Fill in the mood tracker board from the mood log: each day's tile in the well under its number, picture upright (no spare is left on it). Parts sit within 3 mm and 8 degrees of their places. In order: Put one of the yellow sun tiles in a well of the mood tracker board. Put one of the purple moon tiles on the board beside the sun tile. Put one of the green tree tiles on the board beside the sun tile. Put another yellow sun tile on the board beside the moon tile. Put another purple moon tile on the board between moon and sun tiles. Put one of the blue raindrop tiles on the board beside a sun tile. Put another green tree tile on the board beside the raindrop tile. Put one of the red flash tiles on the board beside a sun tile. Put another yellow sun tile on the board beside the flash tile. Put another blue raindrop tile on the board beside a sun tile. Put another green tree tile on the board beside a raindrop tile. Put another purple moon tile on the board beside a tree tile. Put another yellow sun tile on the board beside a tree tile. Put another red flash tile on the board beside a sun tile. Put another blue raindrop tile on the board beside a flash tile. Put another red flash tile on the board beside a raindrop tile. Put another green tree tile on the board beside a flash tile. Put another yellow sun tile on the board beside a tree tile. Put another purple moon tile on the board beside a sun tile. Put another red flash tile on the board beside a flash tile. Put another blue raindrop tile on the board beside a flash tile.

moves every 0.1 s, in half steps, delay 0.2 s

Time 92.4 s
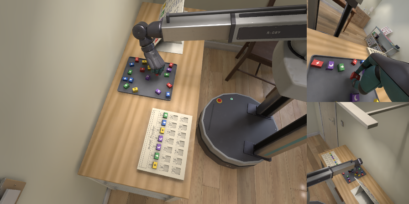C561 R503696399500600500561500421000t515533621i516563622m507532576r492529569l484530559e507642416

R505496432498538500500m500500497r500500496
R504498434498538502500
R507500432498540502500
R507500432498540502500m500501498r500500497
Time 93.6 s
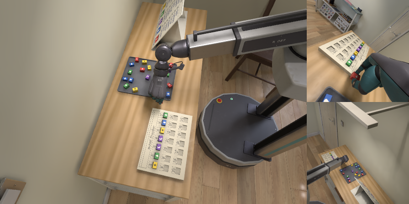C561 R506694354500600501479501402000t515533621i516563622m507533570r492528564l483531557e532640385

R505500432500538502500
R505500432500538502500
R504500434500538502500
R505500432500538502500
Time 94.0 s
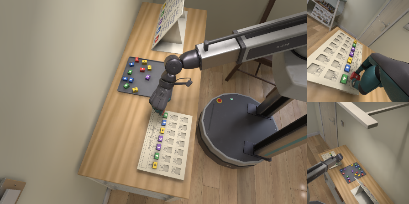C561 R507694339500600500452500413000t515533621i516563622m507533570r492528564l483531557e541639372

R505500432500538502500
R505500432500538502500
R505500432500538502500
R505500432500538500500
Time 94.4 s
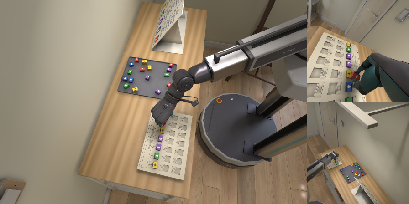C561 R509694324500600501429500430000t515533621i516563622m507533570r492528564l483531557e548639356

R504500434500538500500
R504500434500538502500
R505500432500538502500
R505500432500538500500
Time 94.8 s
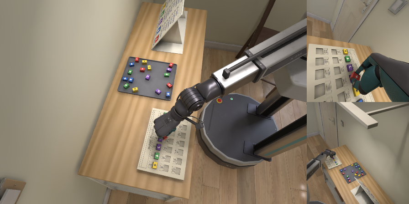C561 R510694309500600501412500453000t515533621i516563622m507533570r492528564l483531557e554639339

R502500434500540500500
R502500434500540500500
R504506438498538500500
R503512446500538500500
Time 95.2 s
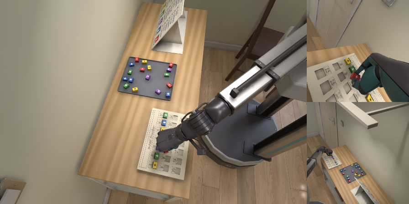C561 R511694294500600502402500481000t515533621i516563622m507533570r492528564l483531557e557640319

R501516458500538500500
R500518466500536502500
R501518478500528502500
R500516488500518500500
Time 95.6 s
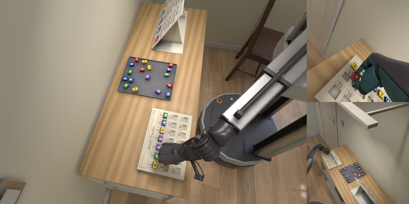C561 R512697282500600501400500510000t515533621i516563622m507533570r492528564l483531557e558642302

R501510494500510498500
R500506498
hold
hold
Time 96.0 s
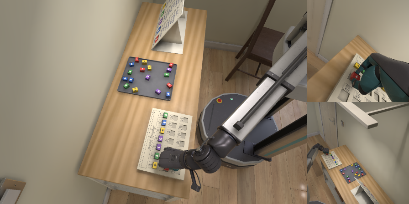C561 R512700279500600501402500522000t515533621i516563622m507533570r492528564l483531557e558645294

hold
Rt502511497i502487497
hold
R498500502
hold
R498498504
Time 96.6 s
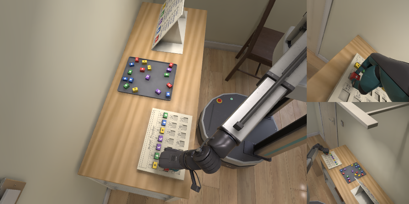C561 R512701279500600501402500522000t515533622i516563622m507533570r492528564l483531557e558646294

R498498504
hold
hold
R498502500498502502500
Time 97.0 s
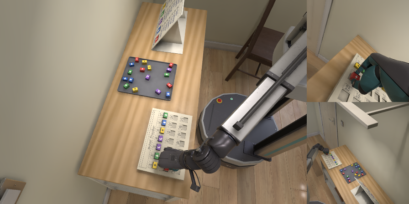C561 R512700279500600501402500522000t515533622i516563622m507533570r492528564l483531557e557646294

R498504500
R498506500
R498508502t500509497i501491498r500500499
R498508502t500503499i500497499l501500500
R500506502t500499500i500501500r499500500l500500499
